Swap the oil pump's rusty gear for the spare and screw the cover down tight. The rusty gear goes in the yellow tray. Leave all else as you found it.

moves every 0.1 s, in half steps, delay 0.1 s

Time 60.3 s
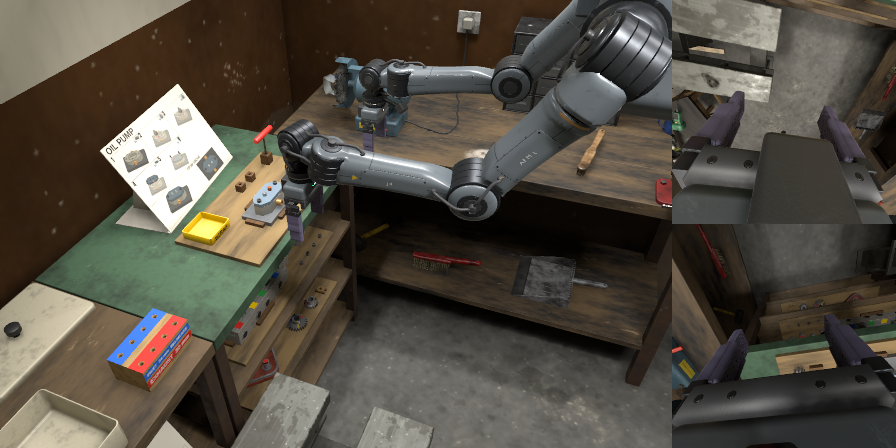C539 R519719612500600500461500408094e603656580 L476700496500600500539500592094e560659469

hold
B500499502
B500498507
B499495514
B498493522
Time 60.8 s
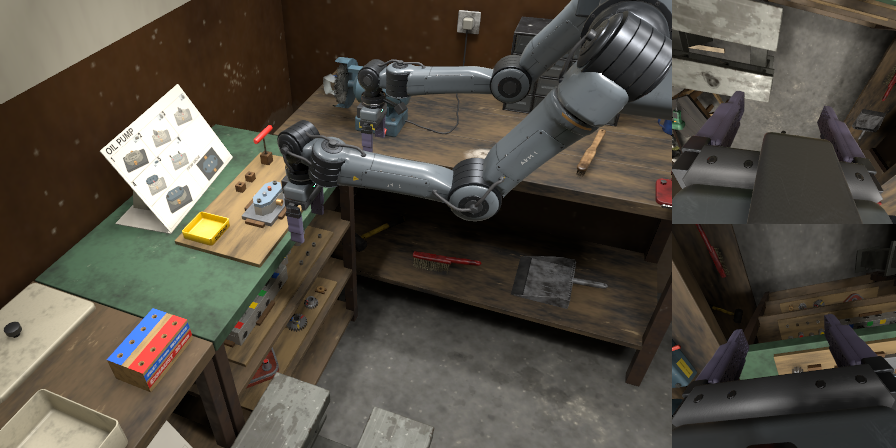C539 R518719611500600500462500407094e603656580 L477700494500600500538500593094e560659469

B498490529
B498488536
B498486542
B498484548
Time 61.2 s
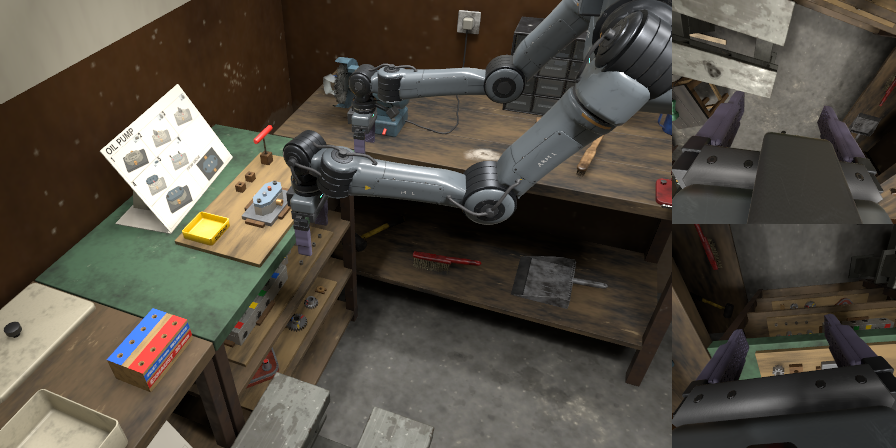C539 R510719603500600500471500404094e598656580 L481700483500600500528500596094e566659466

B498482554
B497481559
B497479564
B497477569
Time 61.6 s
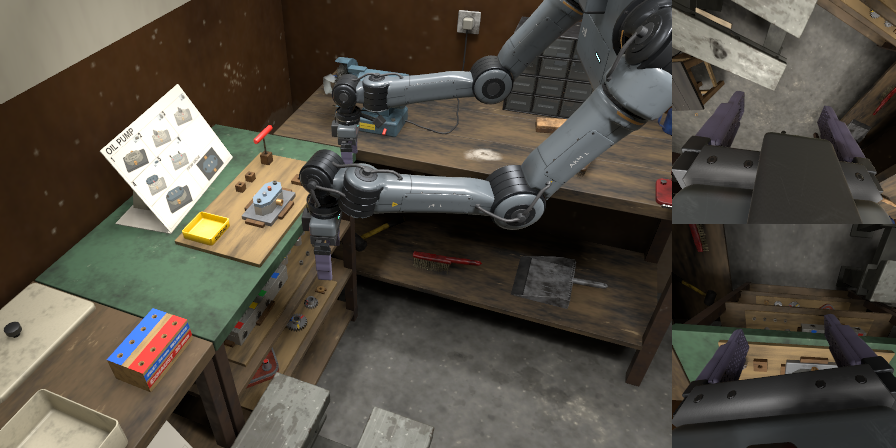C539 R499719587500600500488500401094e590656580 L490700463500600500511500599094e577659462

B497476572
B497475575
B497474578
B496473580
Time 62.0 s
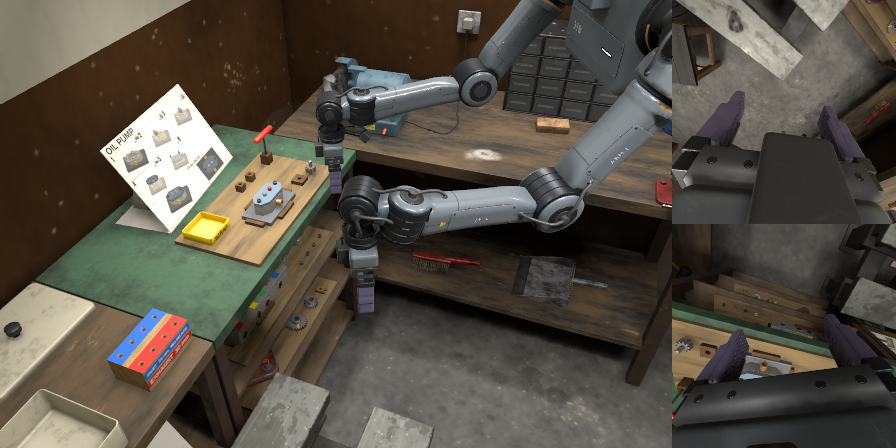C539 R489719563500600500511500401094e579656577 L508700441500600500489500599094e592659459

B496473581
B497473582
B497473582
B497473581
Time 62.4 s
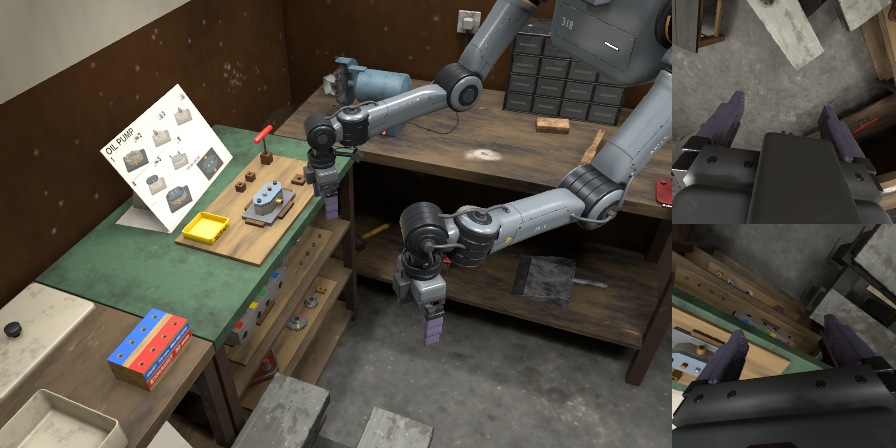C539 R484719535500600500536500407094e568656571 L534700422500600500464500593094e610659460

B497474579
B497474578
B497475575
B497476573
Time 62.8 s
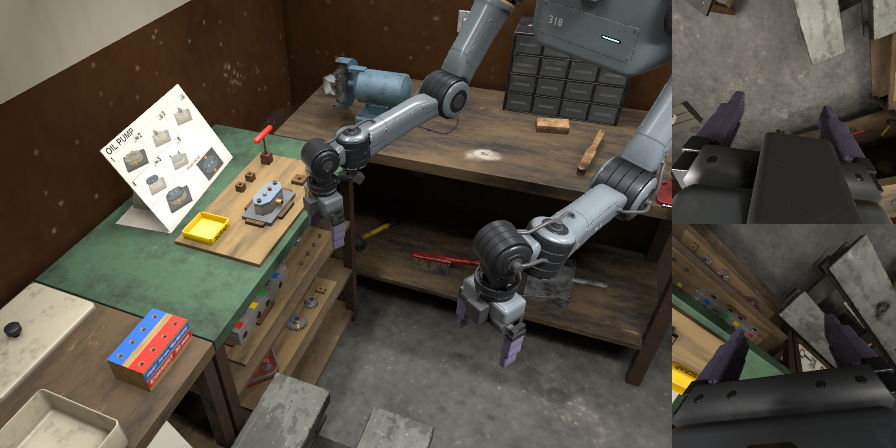C539 R486719507500600500558500418094e559656563 L562700409500600500442500582094e627659465

B497477568
B497479564
B497481559
B497482554
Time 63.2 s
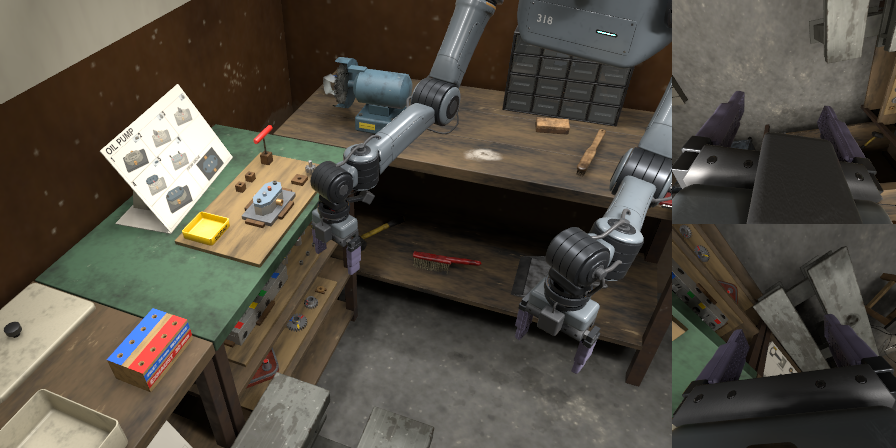C539 R493719485500600500573500432094e552656554 L587700405500600500427500568094e640659474

B497484549
B498486543
B498488536
B499490529
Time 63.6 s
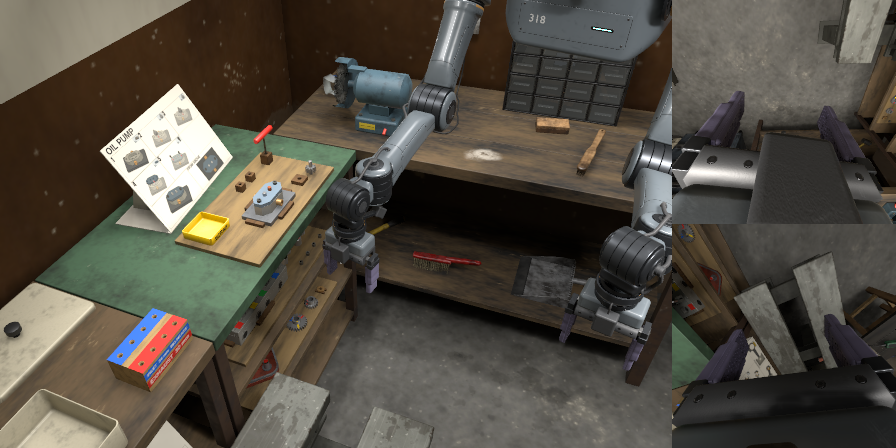C539 R501719470500600500582500443094e549656547 L606700405500600500418500557094e648659481

B499493522
B499495515
B499497508
hold
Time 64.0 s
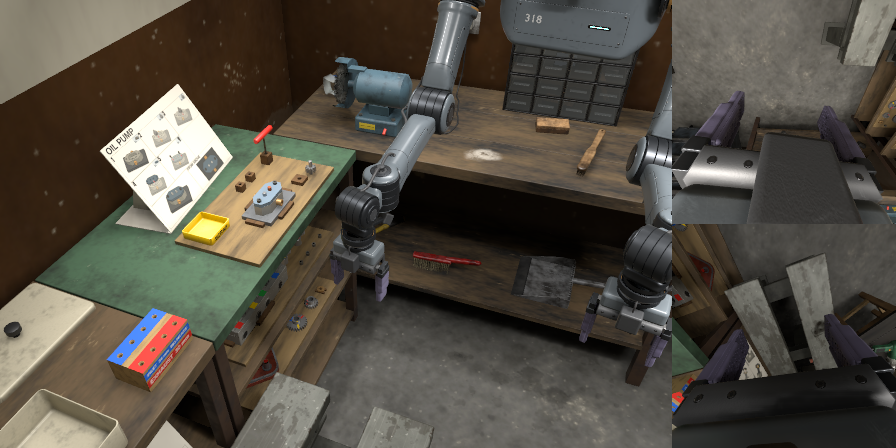C539 R505719464500600500586500448094e548656543 L613700406500600500414500551094e652659485

hold
hold
hold
R493496513500508500460
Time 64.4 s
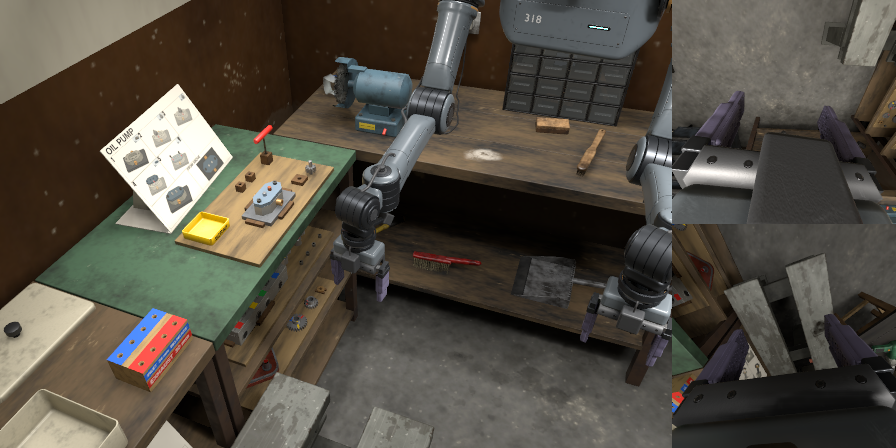C539 R504719464500600500586500449094e548656543 L614700406500600500414500551094e652659485

R485492527500516500460
R478490546500524500460
R470484563500532500460
R458480584500544500470
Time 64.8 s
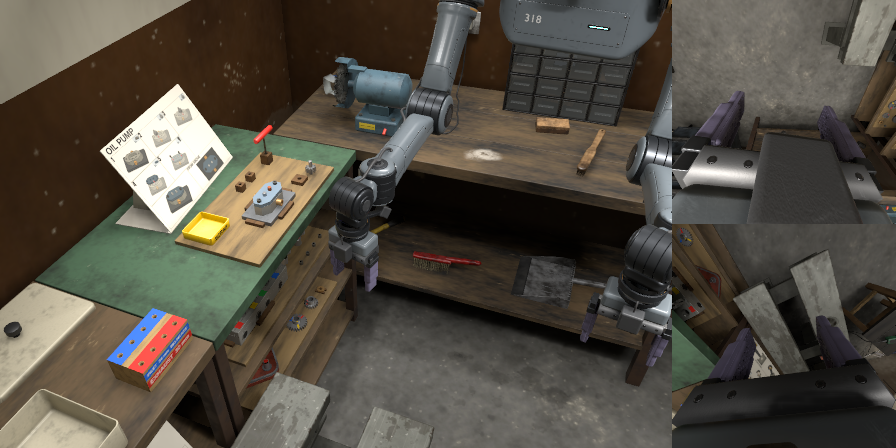C539 R501717472500600500577500437068e548659547 L614700406500600500414500551094e652659485

R450476599500552500500
R448474611502556500500
R447474613502558500500
R447474614500560498500
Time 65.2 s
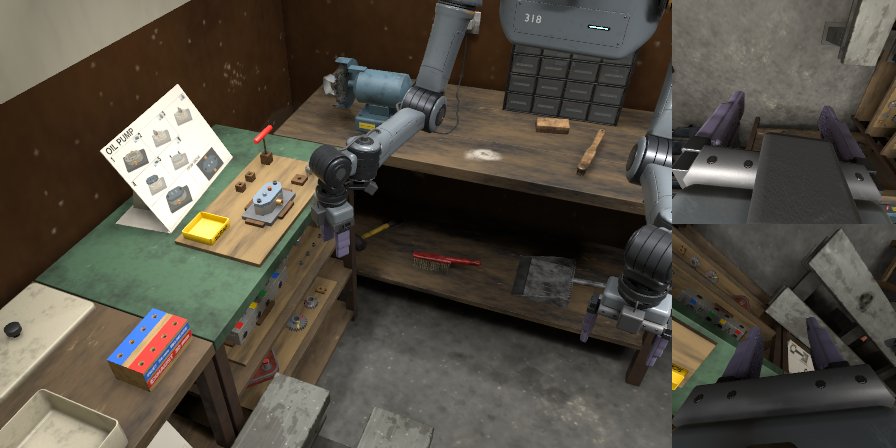C539 R490712494499600500546500411054e547665562 L614700406500600500414500551094e652659485

R447476614500558498500
R447478614502556500500
R448478617502558500500
R448478617500558500500
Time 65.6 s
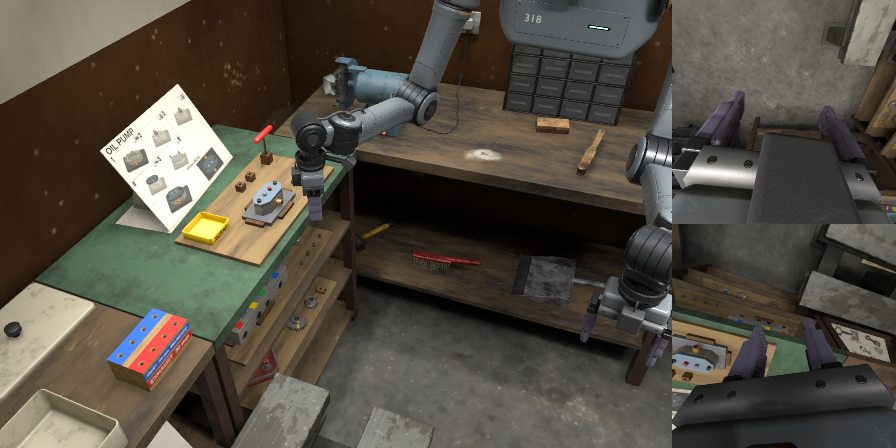C539 R478706520500600500503500400046e543667576 L614700406500600500414500551094e652659485

R448480617500556500500
R450482617502554499500
R452482618502554499500
R452482618500554500500
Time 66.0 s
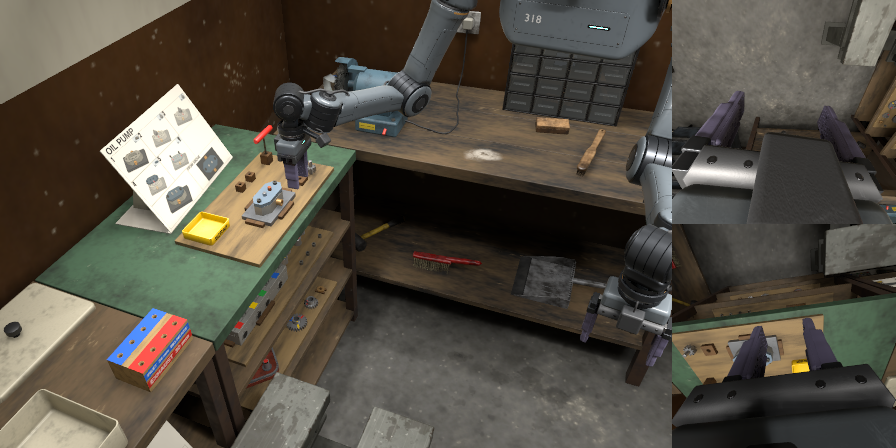C539 R466702546500600500460500408046e540667588 L614700406500600500414500551094e652659485

R451484620500552500500
R454486618502552500500
R454486618502552500500
R455486621502550500500
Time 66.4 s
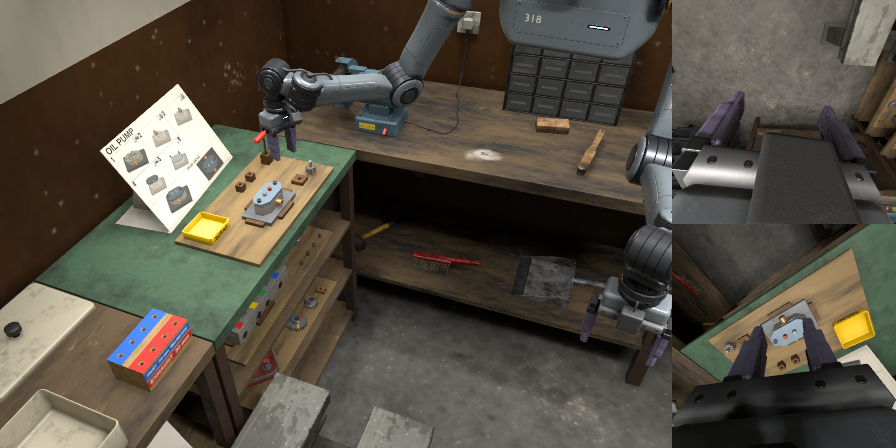C539 R456698573500600500427500432046e536665597 L614700406500600500414500551094e652659485

R455488621502550500500
R457488621500550500500
R457490621500550500500
R457490621502548500500
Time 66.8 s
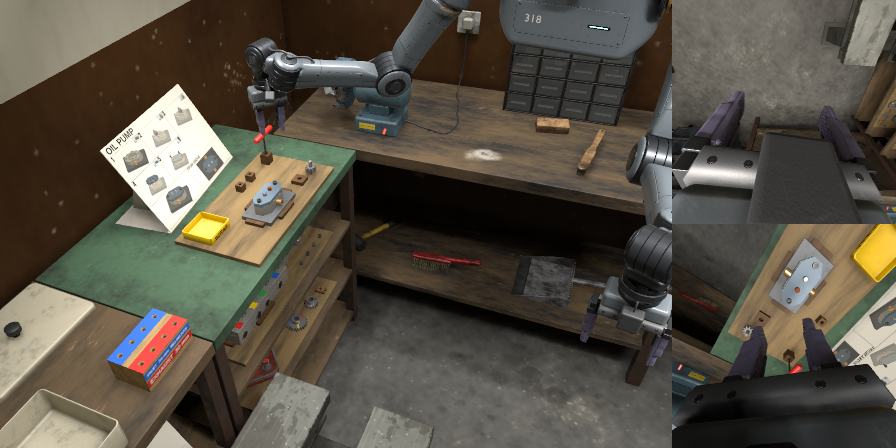C539 R446695600500600499406500465046e530661604 L614700406500600500414500551094e652659485

R457492621502548500500
R459494622502546500500
R459494622502546500500
R462494620502544500500
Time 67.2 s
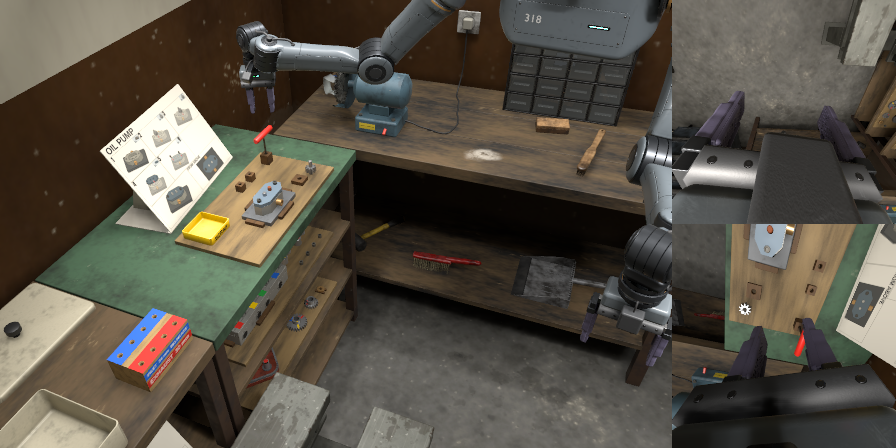C539 R437694627500600499400500501046e520653608 L614700406500600500414500551094e652659485

R463496614502542500500
R469498597502534500500
R477498577502526500500
R484500554502520500500
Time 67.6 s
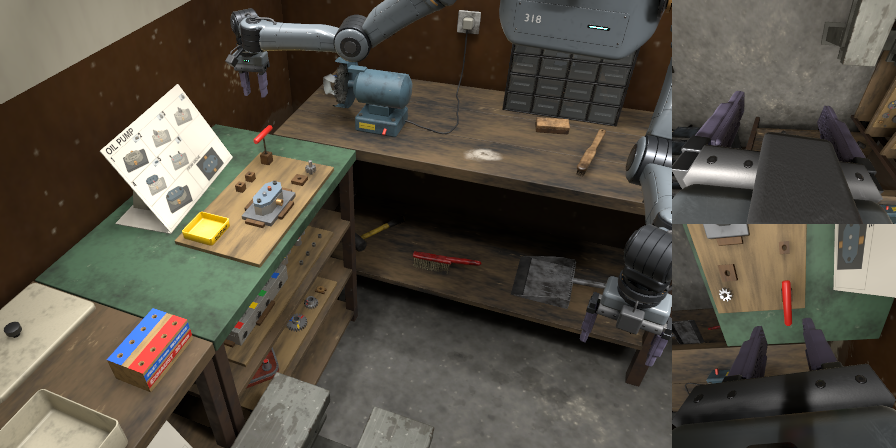C539 R429693650501600499405501531046e507639612 L613700406500600500414500551094e652659485

R487500536502512500500
R493500519502506500500
hold
hold
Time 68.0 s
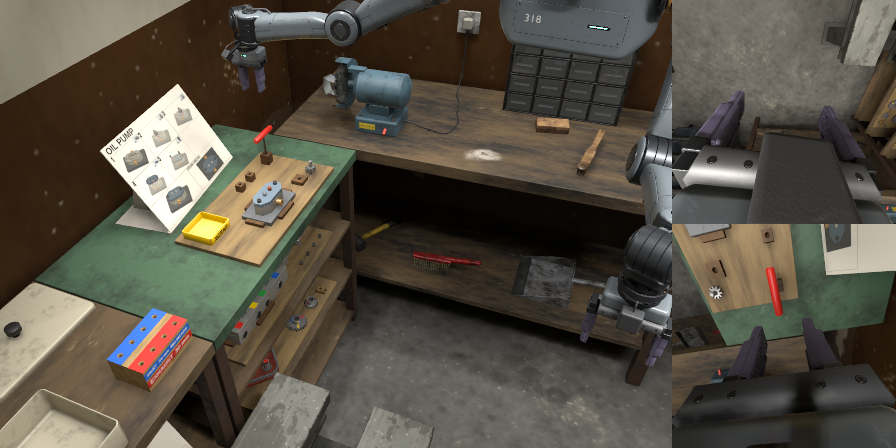C539 R427693657501600499408501539046e502630615 L613700406500600500414500551094e652659485

hold
hold
R500510500e499506498 L500508500e500508500
R500524500e499522498 L500524500e500524500
